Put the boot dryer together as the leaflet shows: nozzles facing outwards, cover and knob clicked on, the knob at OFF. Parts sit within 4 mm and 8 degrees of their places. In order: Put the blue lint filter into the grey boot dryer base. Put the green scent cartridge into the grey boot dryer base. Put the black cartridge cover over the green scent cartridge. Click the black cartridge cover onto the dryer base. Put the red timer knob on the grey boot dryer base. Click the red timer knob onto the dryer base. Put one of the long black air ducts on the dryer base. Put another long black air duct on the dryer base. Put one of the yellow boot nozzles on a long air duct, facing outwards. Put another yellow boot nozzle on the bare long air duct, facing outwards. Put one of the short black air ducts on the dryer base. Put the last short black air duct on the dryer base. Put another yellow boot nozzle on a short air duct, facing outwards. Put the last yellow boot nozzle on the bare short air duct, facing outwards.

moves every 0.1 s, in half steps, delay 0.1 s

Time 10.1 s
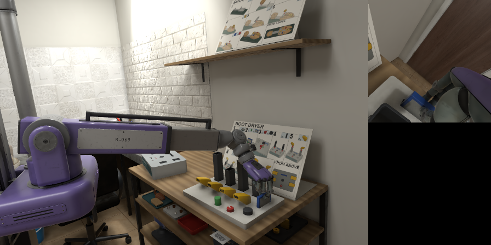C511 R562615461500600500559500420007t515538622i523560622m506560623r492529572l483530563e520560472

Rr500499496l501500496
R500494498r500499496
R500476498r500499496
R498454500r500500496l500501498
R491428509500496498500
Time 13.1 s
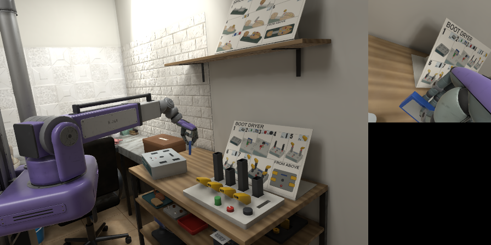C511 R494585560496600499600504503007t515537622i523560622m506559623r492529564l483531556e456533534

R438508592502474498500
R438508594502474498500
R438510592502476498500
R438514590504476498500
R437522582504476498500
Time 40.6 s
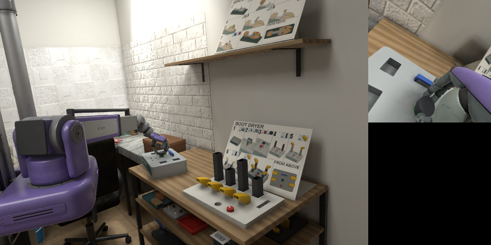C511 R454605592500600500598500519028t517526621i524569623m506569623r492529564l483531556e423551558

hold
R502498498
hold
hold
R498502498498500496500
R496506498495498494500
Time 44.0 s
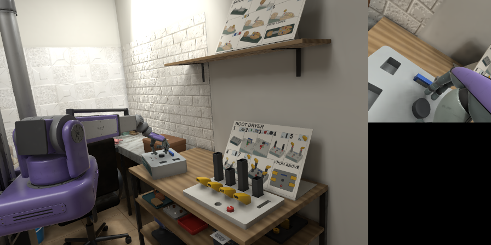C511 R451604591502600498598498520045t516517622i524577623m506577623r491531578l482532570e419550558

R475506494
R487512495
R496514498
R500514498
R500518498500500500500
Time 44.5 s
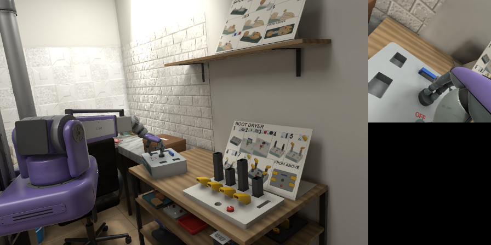C511 R447605591503600498598498520045t516517622i524577623m506577623r491531579l481532570e415552558

R500518498
R500514498m501501501
R502500498
R502486500
R502484500
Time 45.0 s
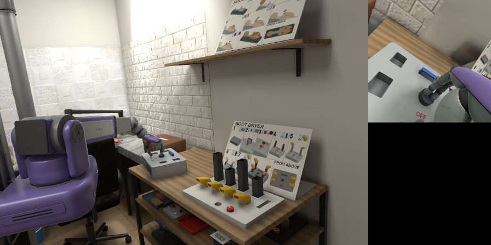C511 R447605590504600498598496520045t516517622i524577623m506578623r491531579l481532570e415552558

hold
hold
hold
R507478489500502500500t499501501i500497500m499497500
R518462476500506500500t499501500m499498499
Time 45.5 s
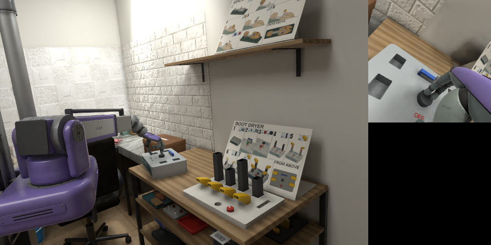C511 R447604591503600498598498520045t516517622i524577623m507578623r491531579l481532570e416549557

R540464450500512502500t500506499i499495499m500496499r500500498l501500499
R556480429500518504500t500501500i500499500m500499500r500500499l501500500
R566492414502524504500t500501500
R566500408500526502500t500504500i500498500m500498500r500499498l501500499
R564504406500526502500t500501500i500501500m500499500r500499500l500500501
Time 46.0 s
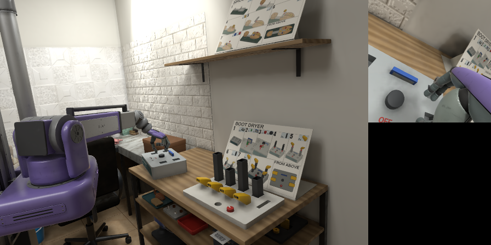C511 R459598575500600499600500505039t515520622i524574623m506575623r491531578l482532570e427545544

R562506406500526502500m500501500r500500501
R561506404500526502500t500498500m500501500r500501500
R561506404500526500500
R561506402500528500500r500500499
R559506404498528500500
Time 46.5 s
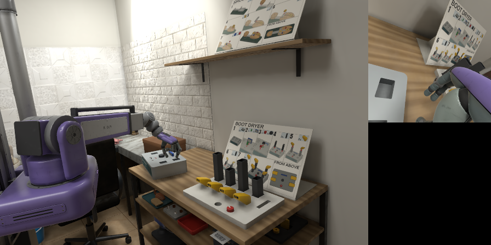C511 R475599550498600500598502482039t515521622i524574623m506575623r491532578l482532570e440546527

R559506404498530500500
R559506404498530500500
R557506404500530500500
R559506404500530498500
R557506404498530498500
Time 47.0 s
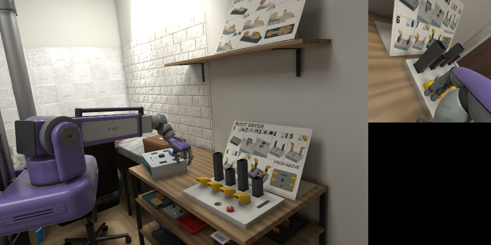C511 R490601526497600501590503457039t515521622i524575623m506575623r491531578l482532570e454547511

R555506402498532498500
R551508401498532498500
R551508399498532498500
R551510399498532498500
R551510399498534498500
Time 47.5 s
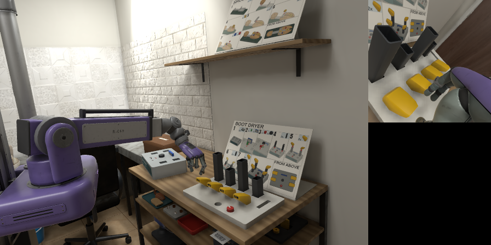C511 R504604500498600501574502433039t515521622i524575623m506575623r491531578l482532570e467549496

R551512399498534498500
R553512403498534498500
R555512402498536498500
R557514404498536498500
R555518404498536498500
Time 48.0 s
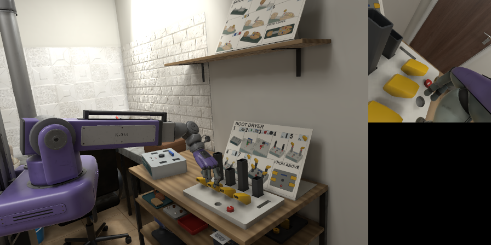C511 R518607475499600501550501414039t515521622i524575623m506575623r491531578l482532570e483552481

R552524409498534498500
R541534426498526498500
R529540449498518498500
R514528475498510498500
hold
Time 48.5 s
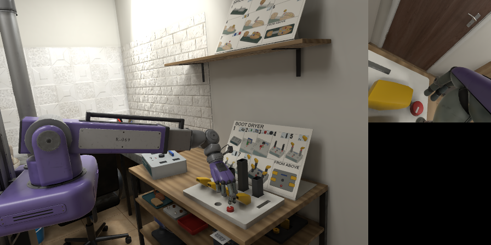C511 R529615457500600500529500404039t515521622i524575623m506575623r491531578l482532570e496559471

hold
R500498498
R500502498
R500514498
R498526498
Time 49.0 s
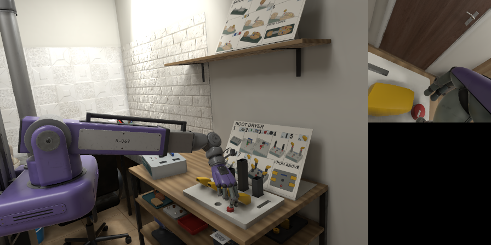C511 R529616456500600499528499404039t515521622i524575623m506575623r491531578l482532570e496560471

R498530498
R498524498
R500514498
hold
hold
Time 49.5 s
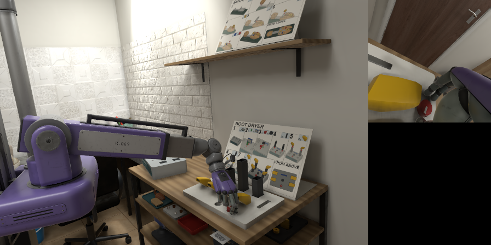C511 R529622456500600499528499404039t515521621i524575623m506575623r491531578l482532570e496565471

Rt500501501i500498500m500498500
Rt500504501i500494500m500495500
Rt500508500i500491500m500492500
Rt500511500i500491500m500490500
Rt500511500m500495500
Rt500504500i500495500m500495500
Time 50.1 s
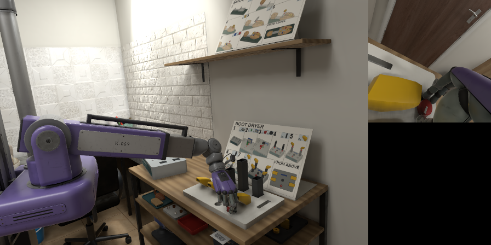C511 R529622456500600500528500404023t515527622i524565623m506565623r491531578l482532570e496565471

Rt500503498i499497499m500498499
Rt501509496i499495499m500495498r500499496l501500498
Rt502515495i499493499m500493497l502499496
Rr500499496
Rt501516495i499492498m500493497r500499496l502499496
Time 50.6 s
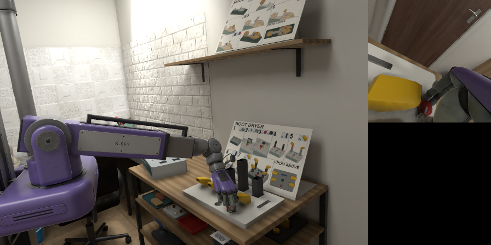C511 R529622456500600500528500404020t515528622i524563623m506564623r492531575l482531567e496565471

Rr500499496l501499496
Rr500499496l501499496
Rr500499496l501500496
Rr500499496l501500497
Rm499492497r500499496l501500497
R498496498r500499496l500500498
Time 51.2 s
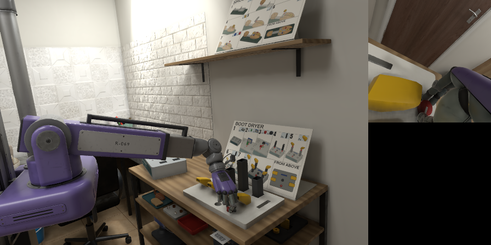C511 R529622456500600500528500404020t515529622i524563623m507564622r492529569l483530560e496565471

R496478502500496502500
R493460507500490504500t502515495r500500496l500501499
R486454519503480508500
R479458530503470514500
R473466537503464516500
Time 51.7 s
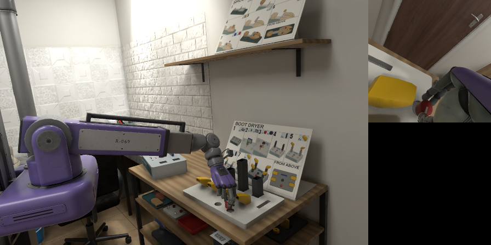C511 R527616458497600500535501406020t515529621i524563623m506564623r492528565l483531557e494559472

R471472537501464516500
R471476535501464516500
R471478535502462518500
R471480533501462516500
R471480533503462516500
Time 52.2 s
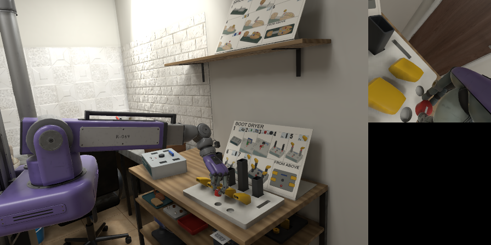C511 R519608469481598497565510425020t515529621i524563623m506564623r492528565l483531557e485550476

R471480533503464514500
R471482531501464514500
R469484531501462514500
R471482531501462514500
R471482531501462512500
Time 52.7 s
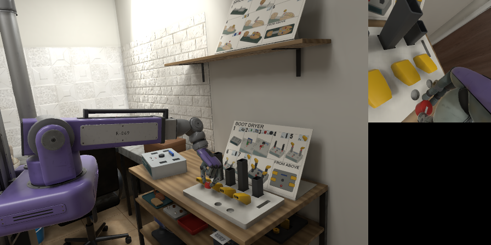C511 R511604477471595490584520451020t515529621i524563623m506564623r492528565l483531557e479545479

R471484529501462512500
R469486529501462512500
R471484529501460512500
R471484531501462512500
R471484529501462512500
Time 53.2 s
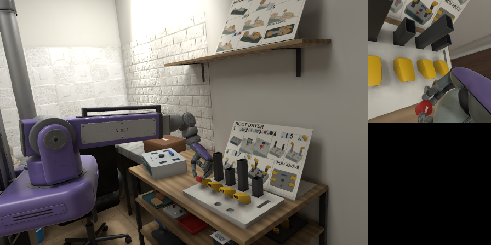C511 R503599485467592479594530482020t515529621i524563623m506564623r492528565l483531557e473541482

R471486531501462512500
R471486531501462512500
R471488533501462512500
R471488533501462510500
R473488531501462510500
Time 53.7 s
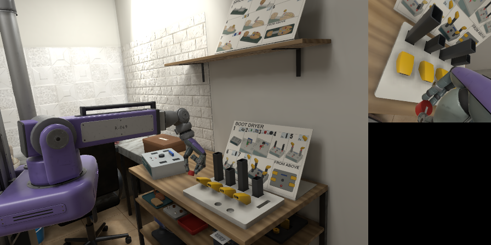C511 R495596494467588467591539515020t515529621i524563623m506564623r492528565l483531557e468538486

R471488533501460512500
R471490533503462512500
R471492535503462512500
R473492535503462510500
R473494535505462510500
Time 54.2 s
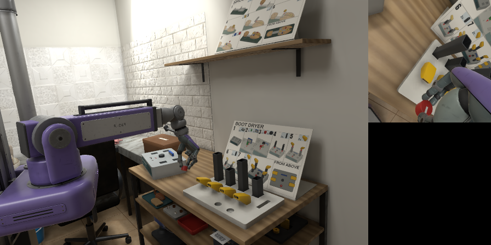C511 R488594503472586457576547545020t515529621i524563623m506564623r492528565l483531557e465536491

R471494537505462510500
R471496537505462510500
R471498535507462509500
R471498535507462509500
R471500535507462509500
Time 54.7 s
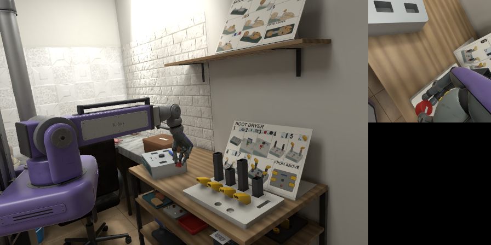C511 R481593512482586452552550570020t515529621i524563623m506564623r492528565l483531557e462535496

R471502535509462509500
R471502533509462507500
R473502533511464507500
R473502533511464507500
R471504533511464505500
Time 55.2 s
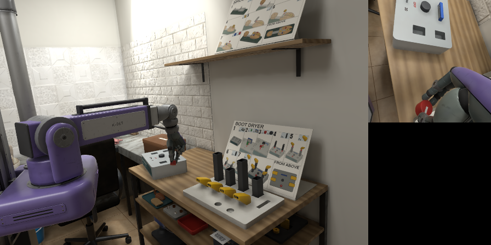C511 R475594521491588453525547585020t515529621i524563623m506564623r492528565l483531557e460535500

R471504531511464505500
R473504531511464505500
R473504533511464505500
R473504533511464505500
R475504532510464503500
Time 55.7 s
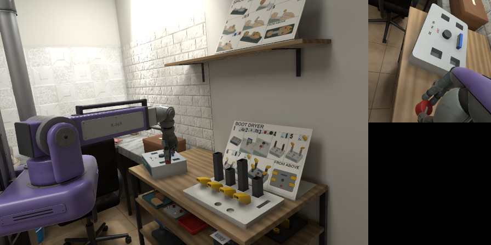C511 R467596531503592461490539591020t515529621i524563623m506564623r492528565l483531557e457537506

R475504532510464503500
R475506532510464503500
R477506534511464505500t503514496i498491498r500501498l501500500
R477504534509462505500
R477504534508462503500
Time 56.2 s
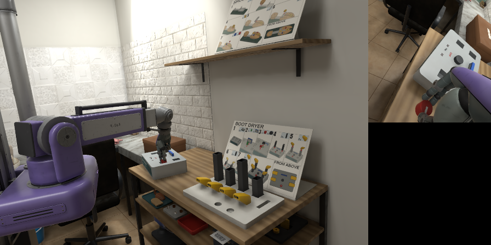C511 R461597541512595471459531586020t515529622i524563623m506564622r492529564l483531557e456539513

R477504536508462503500
R479504536506464503500
R479502536504464504500
R479502536504462504500
R481500536505462506500t501515495m500493498
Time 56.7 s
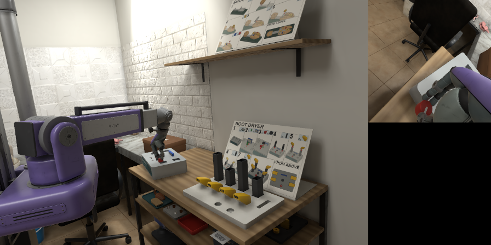C511 R456599551517597481432526569020t516528622i523563623m506563622r492529564l483531557e456541523

R481500538505462506500
R481500538503462506500
R481500536503462506500
R483498536503462508500
R483496538503462508500
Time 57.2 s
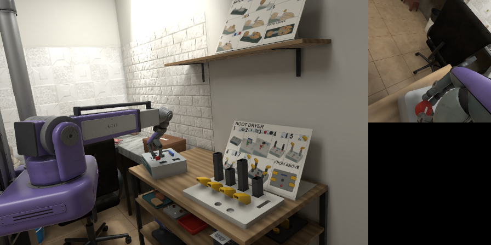C511 R451599561518598490411520541020t516528622i523563623m506563623r492529564l483531557e457542537

R483496538501462508500
R483498538501462508500
R483498536501464508500
R483496536503466508500
R483496534501466508500
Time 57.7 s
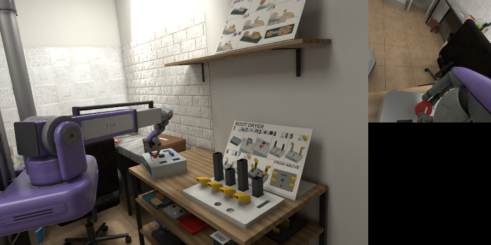C511 R446599572513599496401513509020t516528622i523563623m506563623r492529564l483531557e457543553

R485496534501466510500
R485498534501468510500t500515495i499492498m500493497
R487498531501468510500
R487500529499470508500
R487504529499472508500
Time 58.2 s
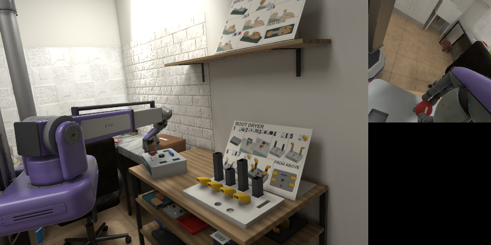C511 R442599581505600500402505480020t514529622i524563623m507564623r492529564l483531557e456545568

R488512525501476508500
R492520519501482508500
R495514509500490504500
hold
Rt503515496m499492497
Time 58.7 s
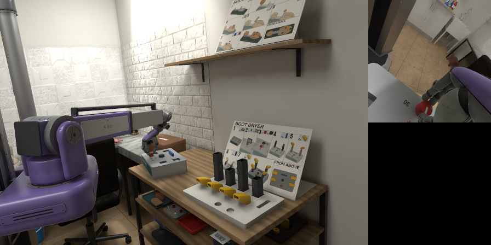C511 R440602586500600500407500464020t514529622i524563623m507564623r492529564l483531557e455549576

R500498498500500500500
hold
R500502496500504504500
R497506494501506508500
R500514496
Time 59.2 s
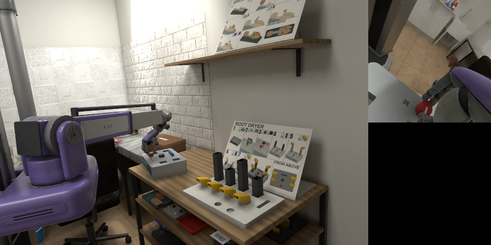C511 R440602586499600500406499465020t515529622i524563623m506564623r492529564l483531557e456550576

R500520498
R500514498
hold
hold
R500498498502496500500
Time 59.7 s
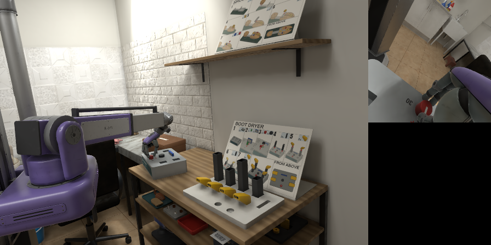C511 R439606586496600500406497466020t515528622i524563623m506564623r492529564l483531557e457553575

R500498498502490502500
hold
hold
hold
hold
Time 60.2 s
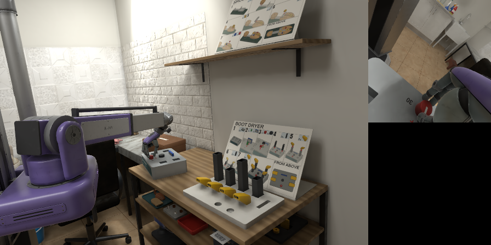C511 R439606586496600501407496462020t515528622i524563623m506563623r492529564l483531557e457553576

hold
R498500498
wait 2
Rt501511497i499494499m500494498
Rt500504499i500498500m500498499r500500499
Rt500499500i500501500m500501500r500500501
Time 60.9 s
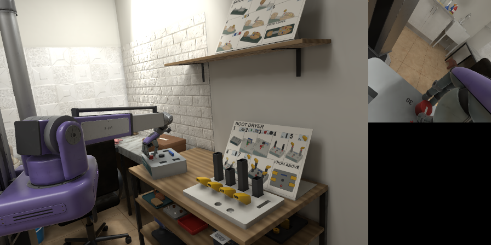C511 R439606586496600501407496462020t515528622i524563623m506563623r492529564l483531557e457553576

Rr499500500
Ri500501500m500501500r500500499
Rt500499500i500501500m500501500r500500499
Rt500497500i500504500m500503500
Rt500494500i500508500m500507500r500500503l500500503
Rt500494500i500508500m500508500r499501507l500500505
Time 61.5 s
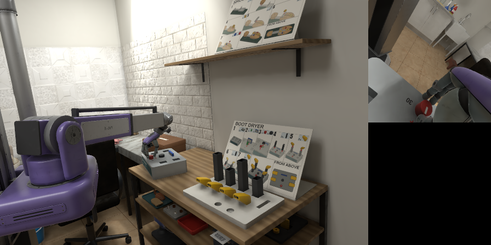C511 R439606586496600501407496462029t515524622i524568623m506568623r493529565l483531557e457553576

Rt500497500r499501505l499501510
Rr499500503l500500506
Rt500501500r500501503
Rr500501503l500501502
Rr500501503l500501503
Rr499501503
Rr499501503l500501502
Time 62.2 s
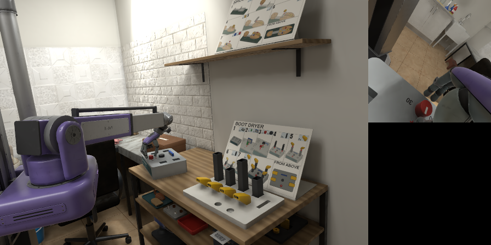C511 R439606586496600501407496462037t515521622i524573623m506574623r491531576l482532567e457553576

R500496498l500501502
R500482498r500500502l500501502
R502470498
R516474504
R531486511l500500502
R531500513
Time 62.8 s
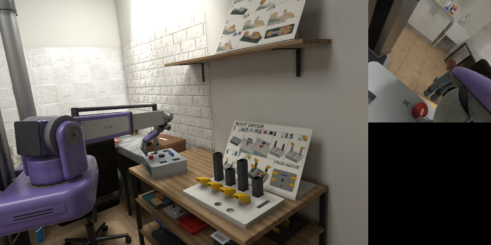C511 R441602587496600501407496462037t515521622i524573623m506574623r491531578l482533569e459550577

R523508508
R510512503
R502512500
R500514498
R500520498
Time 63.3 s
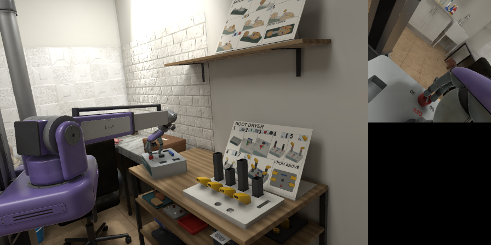C511 R445604588495600501408496462037t515521622i524573623m506573622r491531579l481532570e462552579

Ri500501500m501500501
R500516500
R500502500m501501501
R500488498i499502500
R500486496
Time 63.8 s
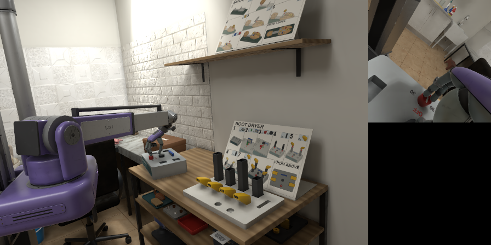C511 R445604589494600500408495462037t515521622i524573623m507573623r491531579l481532570e463551579

R500488496
hold
Ri500499500
R500494498t500499500i501501500m500501500
R505478491500502500500t500498500i501502500m500502500
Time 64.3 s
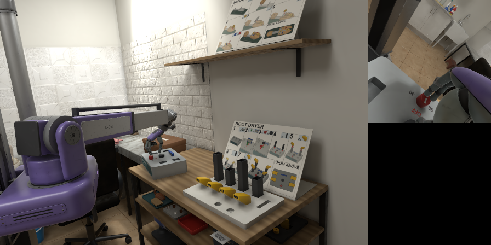C511 R445602588495600501407496462038t515521622i523574623m507574623r491531579l481532570e462550578

R516460482502506500500
R539458462506514499500i500501500
R559466442510522499500
R572478429512528499500
R575484423514530497500
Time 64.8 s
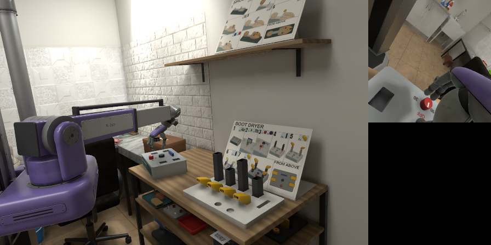C511 R455594580496600507404498474041t515520622i524576623m507576623r491531579l481532570e472542562

R575488423514530497500
R575488423512530497500
R575490425512530497500
R577488425510530495500
R577486425510530495500
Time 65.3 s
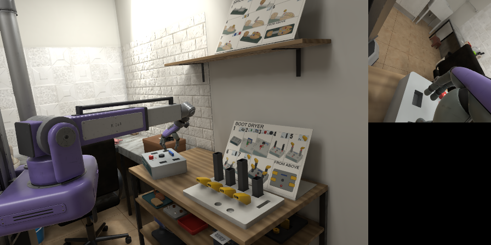C511 R475592561502598518400502501041t515520622i524576623m507576623r491531579l481532570e487539532

R578486427510530495500
R578488427510528495500
R578488429508526495500
R578488427508528495500
R575490423508528495500
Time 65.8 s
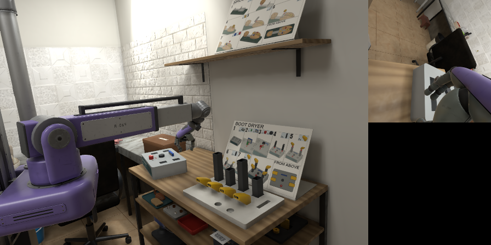C511 R496588543511596525404504527041t515520622i524576623m507576623r491531579l481532570e500537507

R573490423507528493500
R573490425507528493500
R575490425508530495500
R578490427508530495500
R578488431508528495500
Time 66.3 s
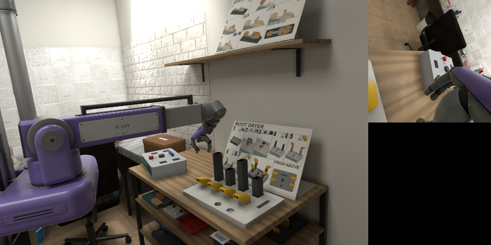C511 R516586523521594527414505551041t515520622i524576623m507576623r491531579l481532570e510536484

R580486432510528495500
R582484432510528495500
R582486432510528495500
R580488432510528495500
R574494435508526495500
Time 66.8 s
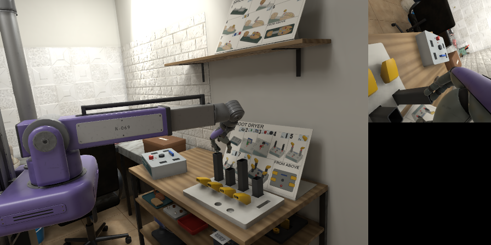C511 R538583506532590529430502571041t515520622i524576623m507576623r491531579l481532570e521535464

R561508446508522495500
R544520460506516495500
R522518478
R507506491
hold
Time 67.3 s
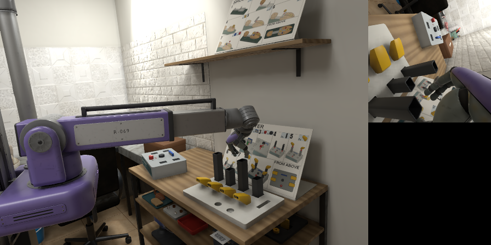C511 R550586496538588528441500581041t515520622i524576623m507576623r491531579l481532570e526538455

hold
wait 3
R496496498
hold
hold
hold
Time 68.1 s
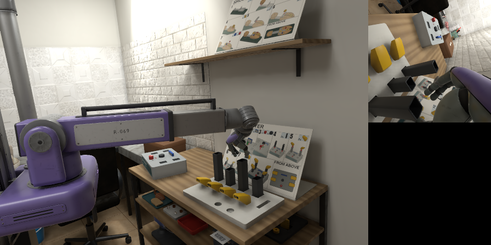C511 R550586496538588528441500581041t515520622i524576623m507576623r491531579l481532571e525538455

R500520498
R500540498
R500546498
R500536498
R500518498
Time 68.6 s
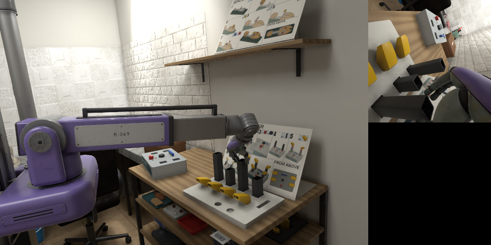C511 R550594496538588528441500581041t515520622i524576623m507576623r491531579l481532571e526545455

R498506498
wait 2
Rt500503500i500498500m500497500
Rt500506500i500494500m500494500
Rt500509500i500491500m500491500
Rt500510500m500494500
